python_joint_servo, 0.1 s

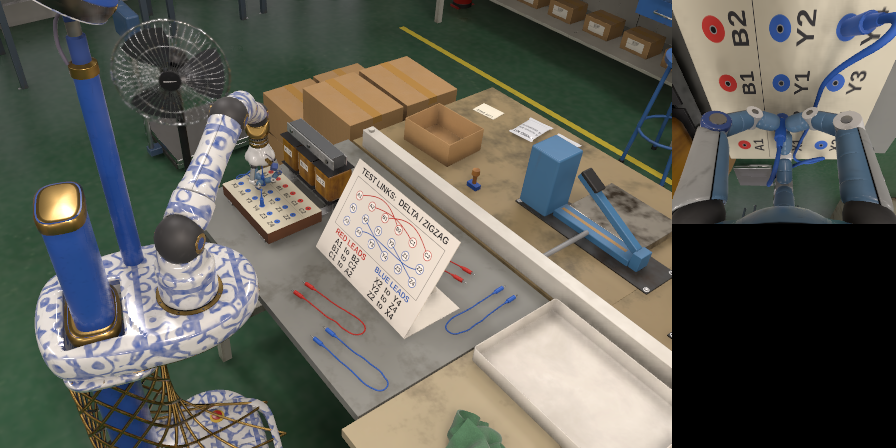R joints -55 60 11 68 -13 53 -98, 350 514 65, 1 0 -100, -97 24 -1, 10, tips 0 -14 132, 10 5 131, -13 8 132. Torso joints 585. Base. Camera 47 -1172 1359, 23 72 -65, 95 -30 1
arm.servo_j([-0.956, 1.052, 0.196, 1.178, -0.231, 0.927, -1.709])
arm.gripper.move(0.010)
arm.move_thumb(0.000, -0.014, 0.132)
arm.move_index(0.010, 0.005, 0.131)
arm.move_middle(-0.013, 0.008, 0.132)
torso.move(0.585)
base.move(0.000, 0.000, 0.000)

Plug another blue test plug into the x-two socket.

arm.servo_j([-0.953, 1.046, 0.202, 1.163, -0.228, 0.948, -1.714])
arm.gripper.move(0.019)
arm.move_thumb(0.000, -0.017, 0.132)
arm.move_index(0.015, 0.009, 0.132)
arm.move_middle(-0.015, 0.009, 0.133)
